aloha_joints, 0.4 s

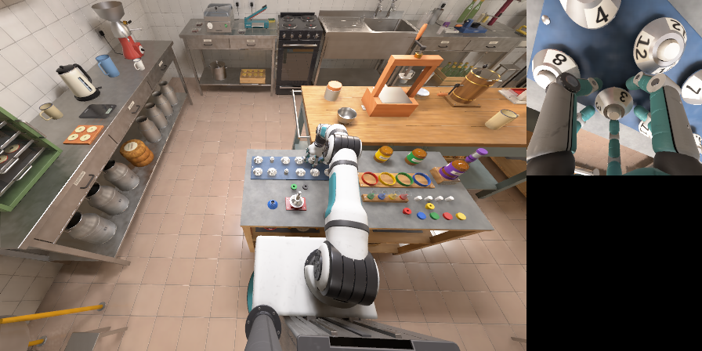R joints 10 79 49 0 52 -80, 749 -115 23, 0 0 -100, 33 94 0, 67, tips 0 -42 147, 40 -13 146, 25 33 146, -24 34 146, -39 -13 146. Torso joints 805. Base. Camera 15 188 929, 55 2 -83, 3 -100 0
[0.168, 1.376, 0.854, 0.003, 0.913, -1.400, 0.43, 0.000, -0.042, 0.147, 0.040, -0.013, 0.146, 0.025, 0.033, 0.146, -0.024, 0.034, 0.146, -0.039, -0.013, 0.146, 0.805, 0.000, 0.000, 0.000]

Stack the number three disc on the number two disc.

[0.167, 1.374, 0.856, 0.003, 0.911, -1.399, 0.37, 0.000, -0.037, 0.147, 0.036, -0.011, 0.146, 0.022, 0.030, 0.146, -0.022, 0.030, 0.146, -0.034, -0.012, 0.146, 0.805, 0.000, 0.000, 0.000]
